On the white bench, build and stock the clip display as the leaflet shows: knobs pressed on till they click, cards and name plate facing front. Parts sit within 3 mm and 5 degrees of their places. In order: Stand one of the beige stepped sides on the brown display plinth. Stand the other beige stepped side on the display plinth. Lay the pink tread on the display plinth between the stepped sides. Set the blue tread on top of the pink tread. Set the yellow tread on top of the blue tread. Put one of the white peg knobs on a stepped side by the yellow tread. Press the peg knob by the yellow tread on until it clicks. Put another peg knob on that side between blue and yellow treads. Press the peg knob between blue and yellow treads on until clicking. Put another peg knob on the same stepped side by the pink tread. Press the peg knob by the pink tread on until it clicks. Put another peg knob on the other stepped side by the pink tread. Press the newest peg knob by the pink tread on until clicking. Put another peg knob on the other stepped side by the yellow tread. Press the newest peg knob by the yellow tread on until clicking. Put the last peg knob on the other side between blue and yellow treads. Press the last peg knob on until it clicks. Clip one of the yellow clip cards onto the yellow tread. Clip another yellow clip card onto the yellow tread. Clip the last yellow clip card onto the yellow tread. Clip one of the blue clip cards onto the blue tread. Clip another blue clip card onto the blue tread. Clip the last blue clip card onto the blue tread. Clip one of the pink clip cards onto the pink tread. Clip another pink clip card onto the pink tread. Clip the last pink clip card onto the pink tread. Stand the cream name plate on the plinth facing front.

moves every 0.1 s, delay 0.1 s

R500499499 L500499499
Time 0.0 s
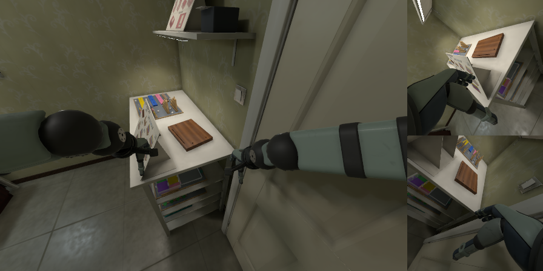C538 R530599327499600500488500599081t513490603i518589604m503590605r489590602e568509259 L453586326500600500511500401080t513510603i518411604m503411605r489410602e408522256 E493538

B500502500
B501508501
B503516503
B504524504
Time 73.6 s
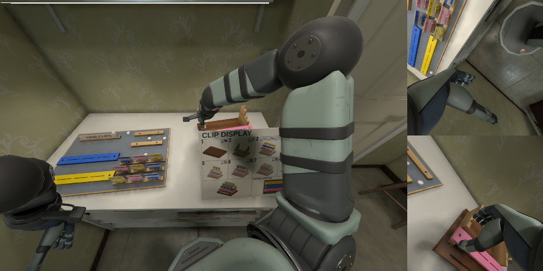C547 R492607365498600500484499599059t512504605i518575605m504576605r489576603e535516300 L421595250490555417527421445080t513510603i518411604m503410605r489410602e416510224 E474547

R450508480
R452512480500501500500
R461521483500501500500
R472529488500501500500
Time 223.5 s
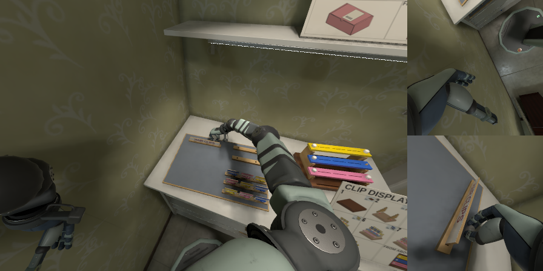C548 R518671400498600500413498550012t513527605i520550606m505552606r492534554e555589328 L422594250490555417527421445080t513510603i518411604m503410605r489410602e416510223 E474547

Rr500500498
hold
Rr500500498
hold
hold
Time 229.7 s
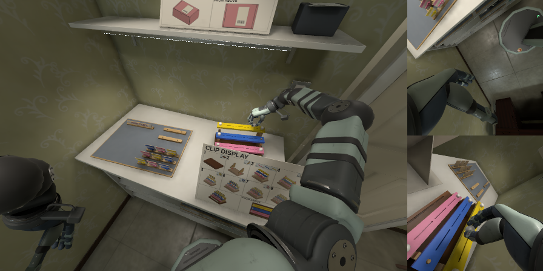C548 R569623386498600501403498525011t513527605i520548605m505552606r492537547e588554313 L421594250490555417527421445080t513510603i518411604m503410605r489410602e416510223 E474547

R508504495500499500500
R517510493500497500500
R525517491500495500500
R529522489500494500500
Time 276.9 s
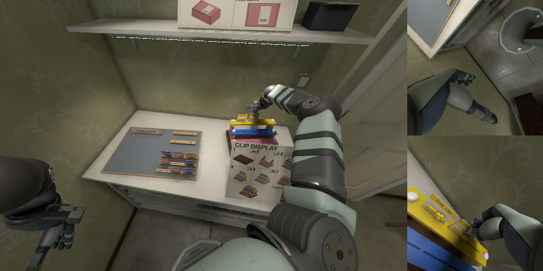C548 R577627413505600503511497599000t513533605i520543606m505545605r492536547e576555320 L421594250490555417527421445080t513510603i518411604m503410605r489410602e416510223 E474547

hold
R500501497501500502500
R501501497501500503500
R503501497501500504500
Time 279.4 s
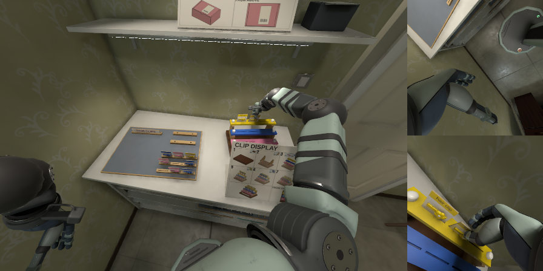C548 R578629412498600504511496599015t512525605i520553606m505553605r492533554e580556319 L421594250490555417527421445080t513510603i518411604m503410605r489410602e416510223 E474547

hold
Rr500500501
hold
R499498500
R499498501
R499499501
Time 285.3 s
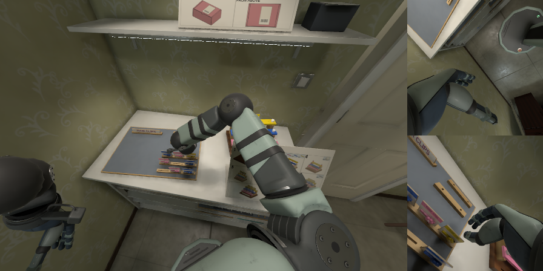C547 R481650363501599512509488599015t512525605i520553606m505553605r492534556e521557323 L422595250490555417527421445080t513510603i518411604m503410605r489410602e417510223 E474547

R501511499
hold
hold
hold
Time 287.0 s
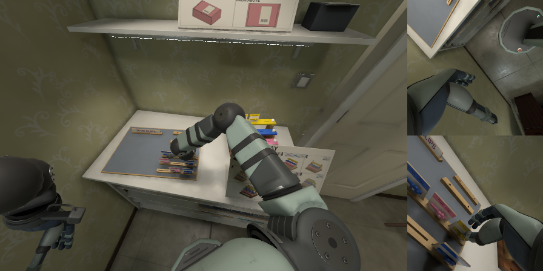C547 R481658364501599512509488599015t512525605i520553606m505553605r492534556e519564324 L422595250490555417527421445080t513510603i518411604m503410605r489410602e417510223 E474547

hold
hold
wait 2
Rt500505500i500495500m500496500
Rt500506500i500494500m500495500
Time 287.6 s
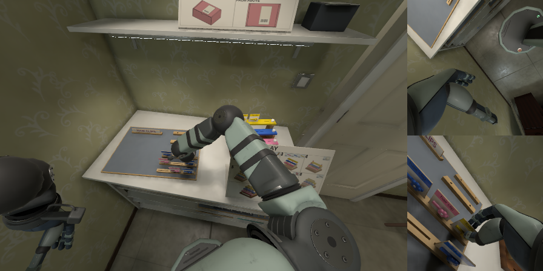C547 R481660364500599512510488599014t512526605i520553606m505552605r492534556e519564324 L422595250490555417527421445080t513510603i518411604m503410605r489410602e417510223 E474547

Rt500506500i500494500m500495500
Rt500506500i500493500m500495500
Rt500506500i500494500m500495500
Rt500505500m500495500
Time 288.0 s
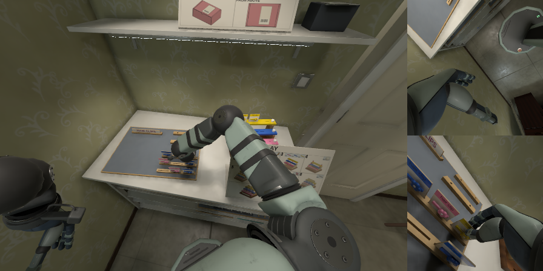C547 R481660364500599512510488599001t513532605i520546606m505546605r492534556e519564324 L422595250490555417527421445080t513510603i518411604m503410605r489410602e417510223 E474547

Rt500505498i499496498m500499499
Rt501509496i499495498m500498498r500500498
Rt501510496
Rt501511496i499493498m500496498r500500497
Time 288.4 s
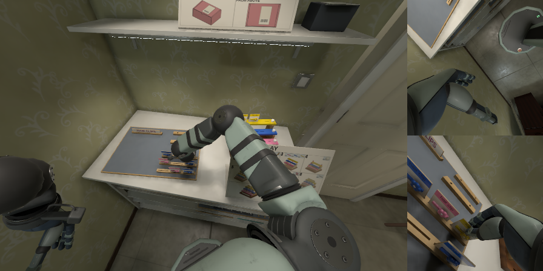C547 R481660364500599512510488599000t513533605i520544606m505545605r492534555e519564324 L422595250490555417527421445080t513510603i518411604m503410605r489410602e417510223 E474547

hold
Rr500500498
R501494499
R501484499r500500498
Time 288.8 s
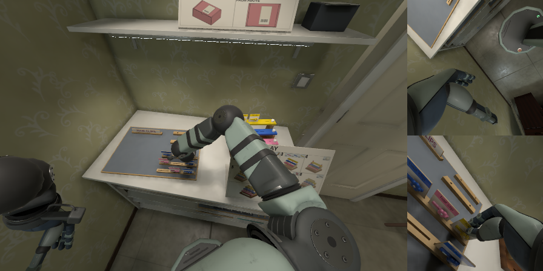C547 R481659364500599512510488599000t513534605i521544606m506545605r492534552e519564324 L422595250490555417527421445080t513510603i518411604m503410605r489410602e417510223 E474547

R510478503
R525477509r500500498
R539479515499499500500
R546482518t502510497m499495498r500500498
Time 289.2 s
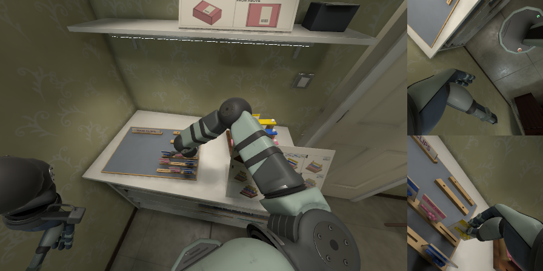C547 R488650367500599512509488599000t512534605i521543606m506545605r492534550e530555326 L422595250490555417527421445080t513510603i518411604m503410605r489410602e417510223 E474547

R548483519499499500500
R547483519e550488500
R547483519499499500500r500501499
R546483519500498500500
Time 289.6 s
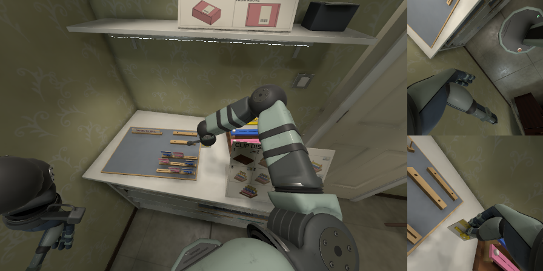C547 R508643375499599511508489599000t513533605i521543606m505545605r492534549e551549325 L421595250490555417527421445080t513510603i518411604m503410605r489410602e416510223 E474547

R547482519500498500500
R547482518
R547482519499499500500t502511496r500501499
R547483519
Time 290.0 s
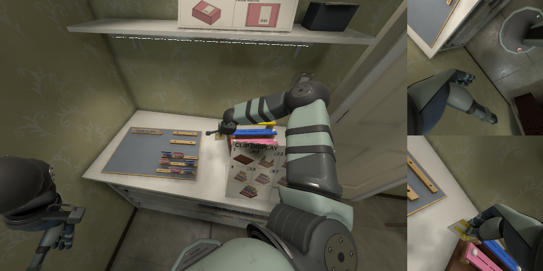C547 R529636384499599511505489599000t513533605i521543606m505545605r492535548e571546319 L421595250490555417527421445080t513510603i518411604m503410605r489410602e416510223 E474547

R547483519500499499500e534504486
R547482519500498499500
R547482518499498500500
R545482518
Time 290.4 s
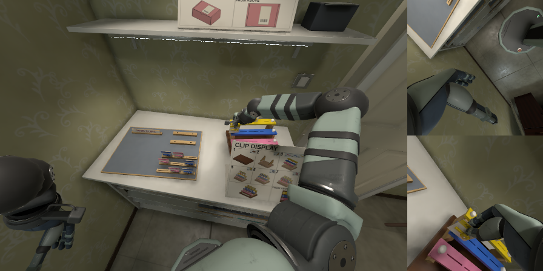C547 R549628393499600510502490599000t513533605i521543606m505545605r492536547e585547313 L421595250490555417527421445080t513510603i518411604m503410605r489410602e416510223 E474547

R546482519500499500500
R545482518
R545482518500499500500
R546483518499498500500
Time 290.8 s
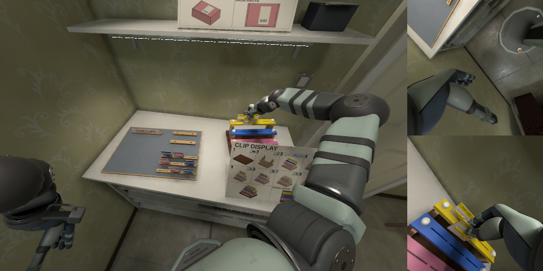C547 R570621402498600509501491600000t513533605i521543606m505545605r492536547e590549310 L421595250490555417527421445080t513510603i518411604m503410605r489410602e416510223 E474547

R545482518
R545482519500499499500
R538493516500499499500
R527511510500499500500
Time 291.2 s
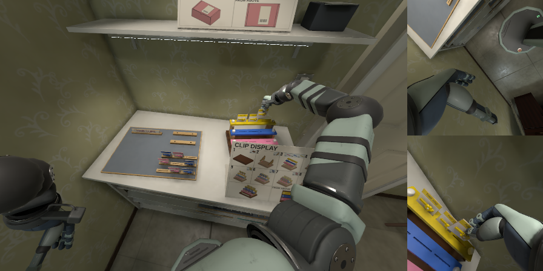C547 R590614410498600508498492600000t513533605i521543606m505545605r492536547e586552314 L421595250490555417527421445080t513510603i518411604m503410605r489410602e416510223 E474547

R515522505
R506522501
R501514499
hold
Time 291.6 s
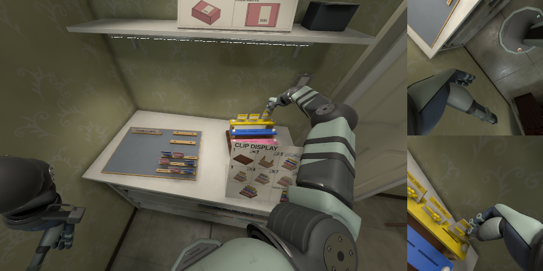C548 R596623413498600508497492600000t513533605i521543606m505545605r492536547e585559316 L421595250490555417527421445080t513510603i518411604m503410605r489410602e416510223 E474547

R499500497
Rt503511496i497494497r499501500
R499499498
hold
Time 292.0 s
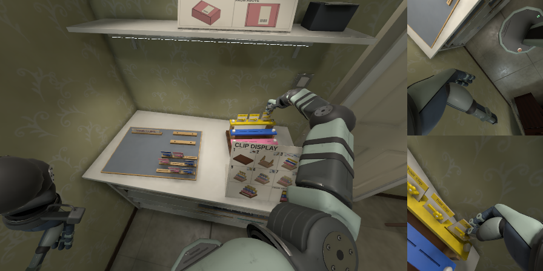C547 R596624413498600508498492600000t513533605i520543606m505545605r491536547e585560317 L421595250490555417527421445080t513510603i518411604m503410605r489410602e416510223 E474547

hold
hold
hold
hold
hold
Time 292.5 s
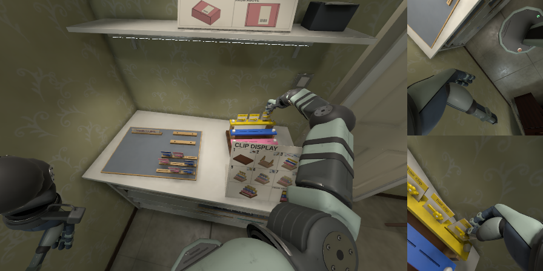C547 R596624413498600508498492600000t513534605i520544606m505545605r491536547e585560317 L421595250490555417527421445080t513510603i518411604m503410605r489410602e416510223 E474547

R498498497
hold
R499498497
hold
hold
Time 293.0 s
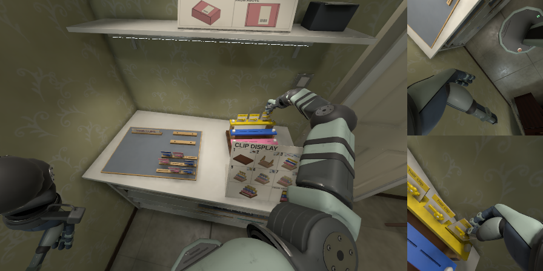C548 R596624413498600508498492600000t513534605i520544606m505545605r491536547e586559316 L421595250490555417527421445080t513510603i518411604m503410605r489410602e416510223 E474547

R499500498500501498500
R499501498500502496500i499494498
R498501498500503496500
R497502498499503496500
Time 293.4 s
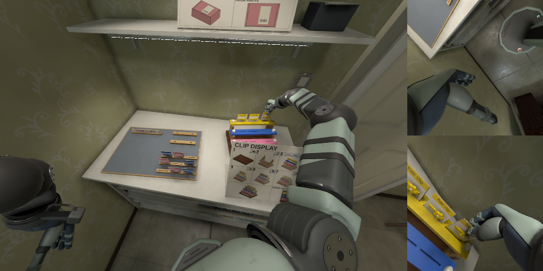C548 R596625412502600508499492600000t513534605i520544606m505545605r491536547e585558317 L421595250490555417527421445080t513510603i518411604m503410605r489410602e416510223 E474547

R498502498499502496500
R498501498500502496500
R499500498
hold
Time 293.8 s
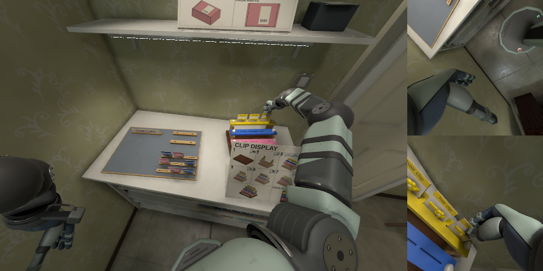C548 R595626412507600507503493600000t513534605i520544606m505545605r491536547e583557317 L421595250490555417527421445080t513510603i518411604m503410605r489410602e416510223 E474547

hold
hold
hold
R499499498
R498500498501500500500
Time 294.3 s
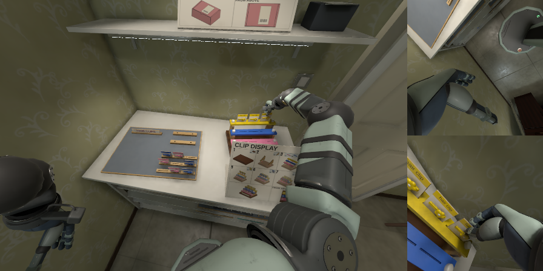C548 R595626412507599507503493600000t513534605i520544606m505545605r491536547e583557317 L421595250490555417527421445080t513510603i518411604m503410605r489410602e416510223 E474547

hold
R499499498
R499500498
hold
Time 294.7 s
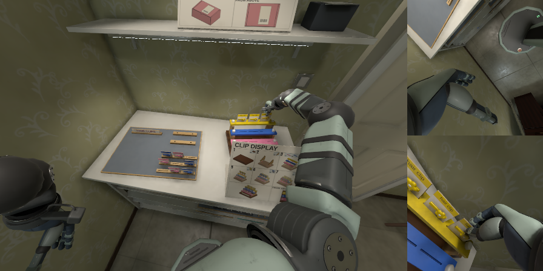C547 R595627413507599508503492600000t513534605i520544606m505545605r491536547e583557317 L421595250490555417527421445080t513510603i518411604m503410605r489410602e416510223 E474547

hold
R499499499
R499500499
hold
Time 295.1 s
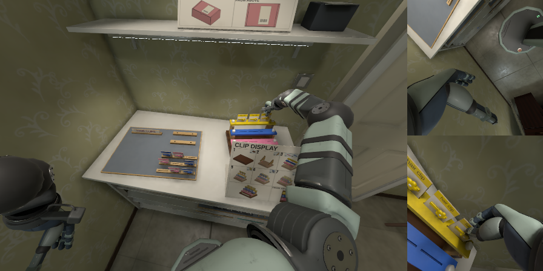C547 R595627413507599507503492600000t513534605i520544606m505545605r491536547e583558318 L421595250490555417527421445080t513510603i518411604m503410605r489410602e416510223 E474547

R498499498
R498499498
R499500498501500501500
R500500498501500503500
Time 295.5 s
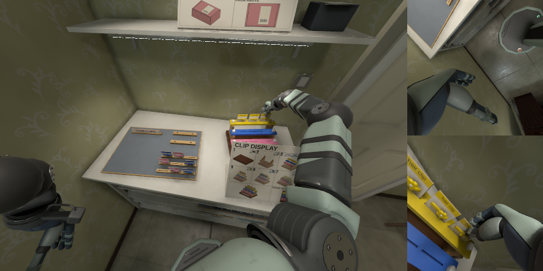C548 R594628413507599508503492600000t513534605i520544606m505545605r491536547e584558317 L421595250490555417527421445080t513510603i518411604m503410605r489410602e416510223 E474547

R502501497501500504500
R503502497501500504500
R502502497501500503500
R502501497501500502500
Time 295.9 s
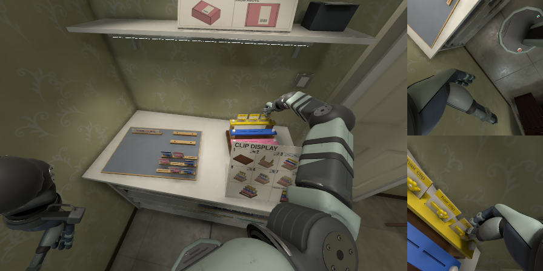C548 R595629412501600509503491600000t513534605i520544606m505545605r491536547e585560317 L421595250490555417527421445080t513510603i518411604m503410605r489410602e416510223 E474547

Rt501510497m500494497
R500499498
hold
hold
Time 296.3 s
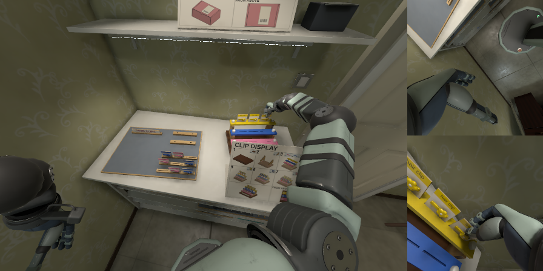C547 R596629412500600510503490599000t513533605i520544606m506544605r491536547e586560317 L421595250490555417527421445080t513510603i518411604m503410605r489410602e416510223 E474547

hold
hold
Rt501505498i499497499m499498499
Rt499500500i500499500m500499500
Rt500499500i500501500m500501500
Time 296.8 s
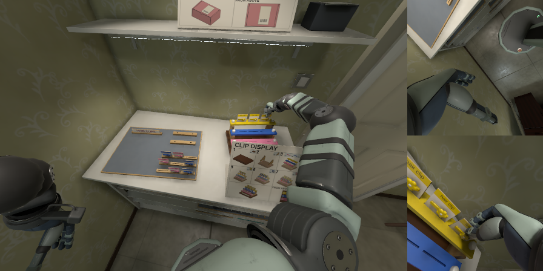C547 R596629412500600510503490599000t513533605i520544606m506545605r491536547e586560317 L421595250490555417527421445080t513510603i518411604m503410605r489410602e416510223 E474547

hold
Rt500499500i500501500m500501500
Ri500502500m500502500
Rt500495500i500505500m500505500
